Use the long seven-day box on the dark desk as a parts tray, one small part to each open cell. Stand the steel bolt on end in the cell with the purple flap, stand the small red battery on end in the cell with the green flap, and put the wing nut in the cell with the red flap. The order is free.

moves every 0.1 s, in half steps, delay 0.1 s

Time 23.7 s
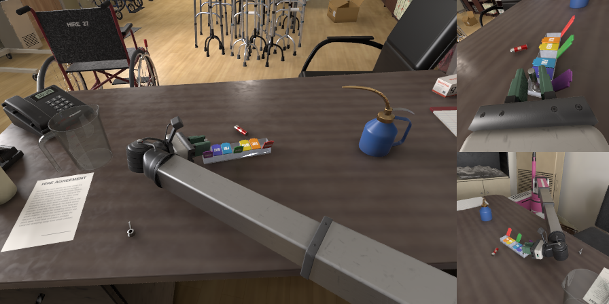C541 R478626408584522550551500414023e458615370

R499482498
R501470497
R500462496497500504500
R496462493493500513500
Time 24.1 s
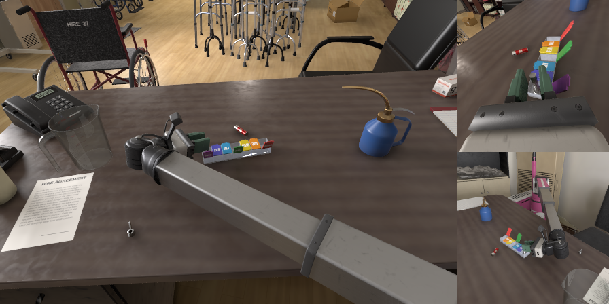C541 R478622408584523550551500414023e458612369

R491468487487500522500
R482480478481500534500
R475496468475500544500
R465508453471500548500
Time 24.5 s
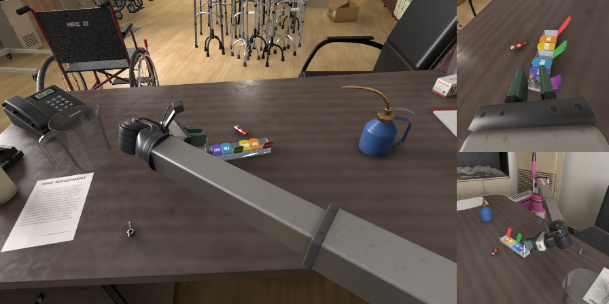C541 R475617405577544546551500414023e459599368

R455514438472500550500
R448516428472504548500
R446516424475510544503
R448516428477518543500
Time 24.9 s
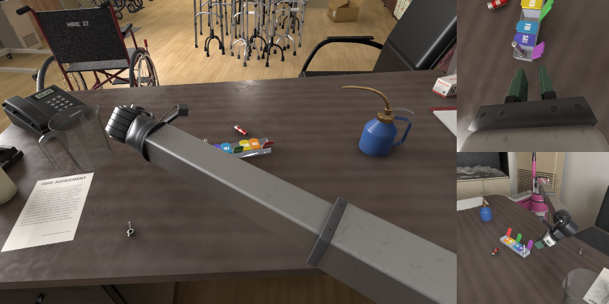C541 R466621392556576532550500413023e460587363

R451514433480526544500
R457510441482534545500
R460508447485542546504
R464508451490548543500
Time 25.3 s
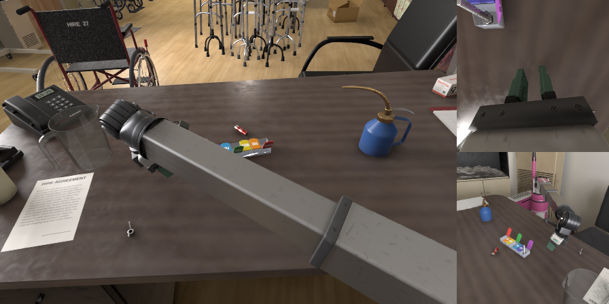C541 R456624378533594511530501405026e460582359

R462508452494552537500
R461508450498556528500
R460508448502560517500
R465508448502564508500
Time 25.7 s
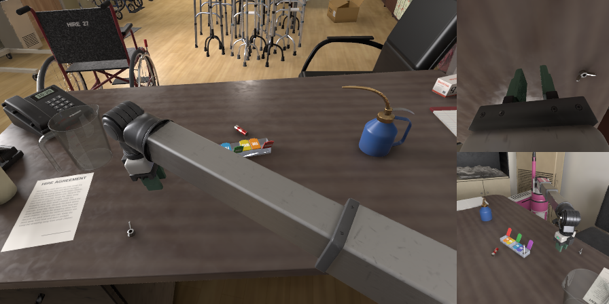C541 R448626368511599500491501400027e464581356

R467508452500564504503
R468508454500564500500
R470508455498564496504
R475508459494564492500
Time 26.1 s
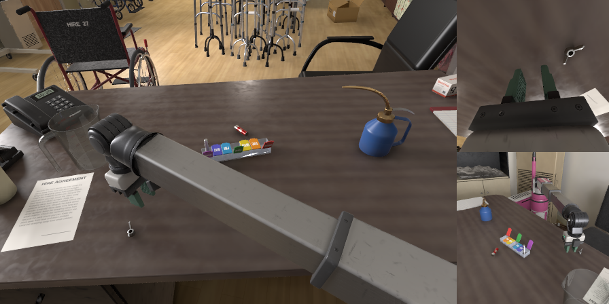C541 R441629358508600495447500415031e459583348

R479506463490562489500
R481506467487562488500
R485506470484560490500
R488506477485552492500
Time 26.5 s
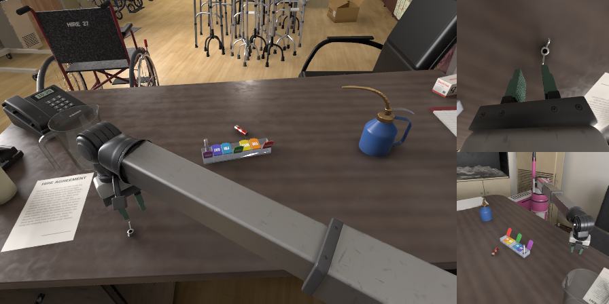C541 R436631350511598483415500447031e453586346

R490504485488544495500
R493502490495532498500
R496500493500520500500
hold
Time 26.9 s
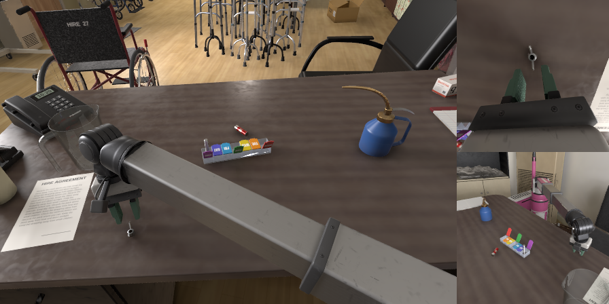C541 R434632348507596474404500474031e452588348

R499496498500502500500
R499496498
hold
hold
hold
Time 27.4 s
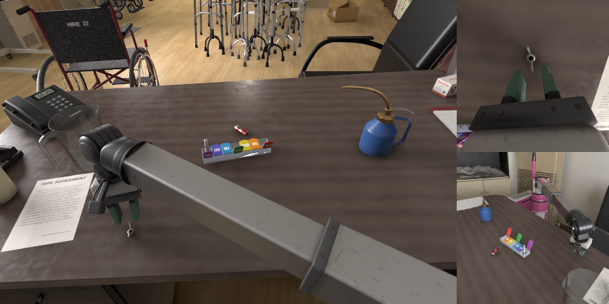C541 R434632347507596473403500476031e453588348

R500502500500500500495
R500506500500500500488
R500512500
R499514498500500500497
R499512498
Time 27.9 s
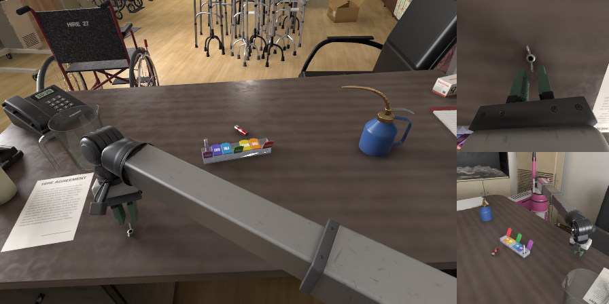C541 R434634348507596473403500476019e452590348

R499506498
hold
R502498499500500500484
hold
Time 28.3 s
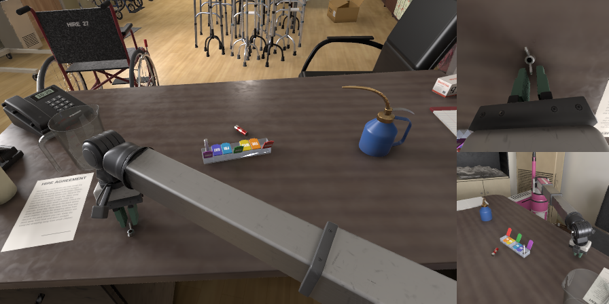C541 R434636348507596473403500476016e452592348

hold
hold
R499490498
R503482501
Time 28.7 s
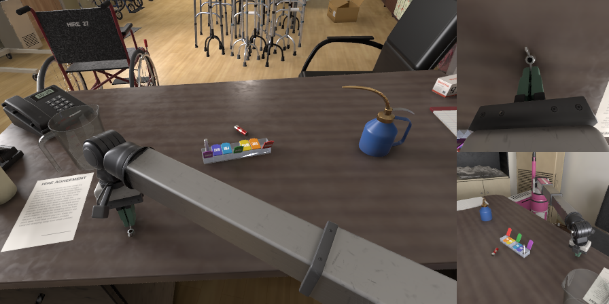C541 R434636348507596473403500476002e452592349

R511468508502504499500
R522456516503506501500
R536444527505510502500
R550440537505512502500
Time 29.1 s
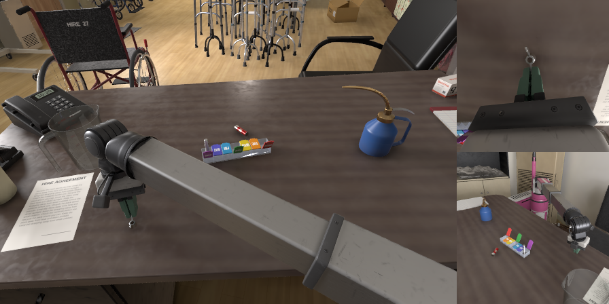C541 R436631350506596474402500478002e455587350

R560444548507512501500
R567450553507512501500
R574460559507512501500
R578464561507512501500
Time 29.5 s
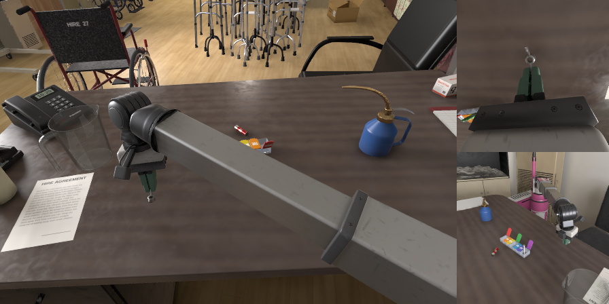C541 R450619361503598478401500488002e468576357

R579470563506512499500
R581474562506512499500
R582480564506510499500
R582484564507510501500
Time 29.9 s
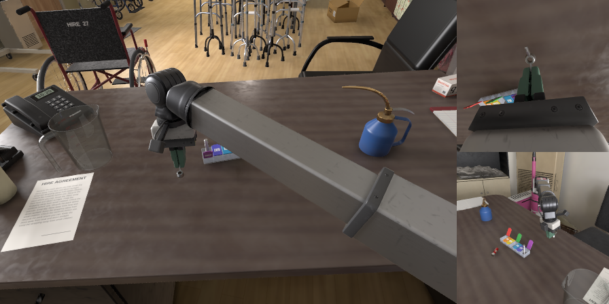C541 R467613375501598483400500497002e485570367

R582488564506510499500
R582490564506510499500
R582492564506510499500
R583496566506510499500
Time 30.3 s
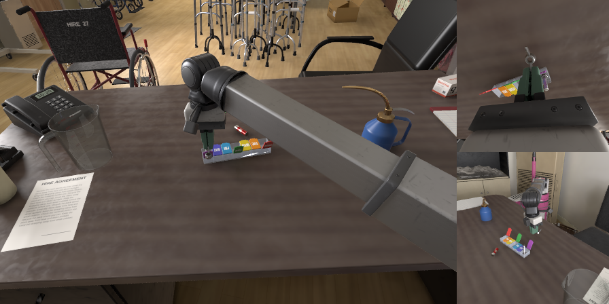C541 R485611390500599487400500504002e501568378

R582502564506510499500
R582506564506512499500
R581512562506512499500
R578516561508512498500
